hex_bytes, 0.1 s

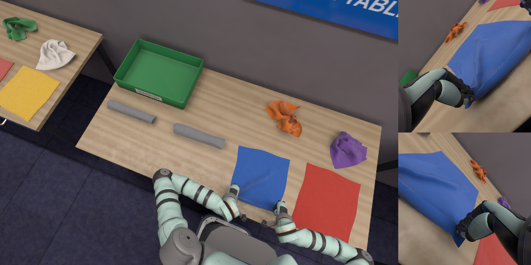R 353 1084 16, -1 100 -5, 39 5 92, 0, tips 12 31 104, 18 35 103, 4 41 105. L 158 1084 86, -2 100 -5, -39 -5 -92, 0, tips 12 -32 104, 20 -40 105, 4 -41 105. Base. Camera 1122, 0 94 34, 100 0 0

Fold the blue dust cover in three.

7FA7F37E2806804801FFF8008008008008008008008008007FA8057D87F1806800FFA800800800800800800800800800800800800
